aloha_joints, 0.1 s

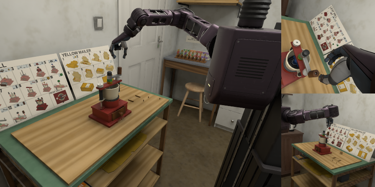R joints 120 61 -113 112 77 -64 45, 514 -231 326, -1 -9 -100, 99 16 -2, 34, tips 12 16 105, 20 62 105, 6 63 105, -8 34 55, -18 32 50. Torso joints 720. Base. Camera 238 556 523, 18 -88 -43, -97 -22 5
[2.096, 1.057, -1.972, 1.956, 1.336, -1.119, 0.779, 0.42, 0.012, 0.016, 0.105, 0.020, 0.062, 0.105, 0.006, 0.063, 0.105, -0.008, 0.034, 0.055, -0.018, 0.032, 0.050, 0.720, 0.000, 0.000, 0.000]

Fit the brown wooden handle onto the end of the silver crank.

done
